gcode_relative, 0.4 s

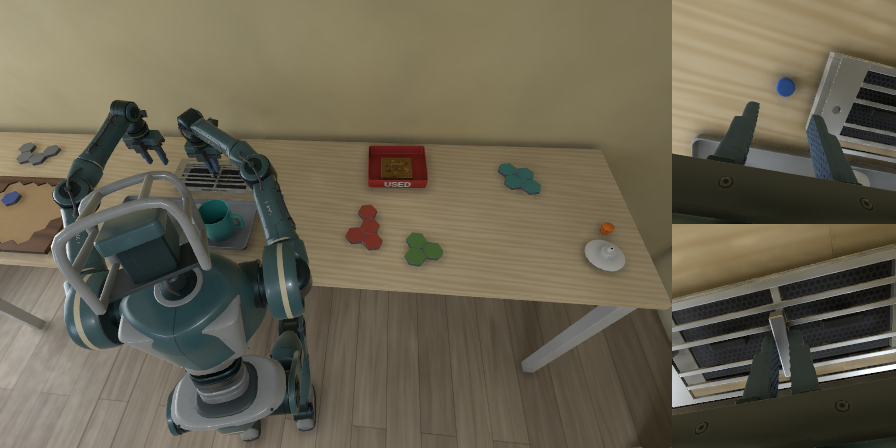R 588 18 64, 4 -1 -100, -25 -97 0, 11. L 631 204 97, 3 0 -100, -25 -97 -1, 46. Base. Camera -361 -311 954, 58 -5 -81, -15 -99 -5

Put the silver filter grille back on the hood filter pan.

T1 G91 G1 X0.6 Y-0.1 Z-15.9 A0.0 B0.0 C0.0 S0.0
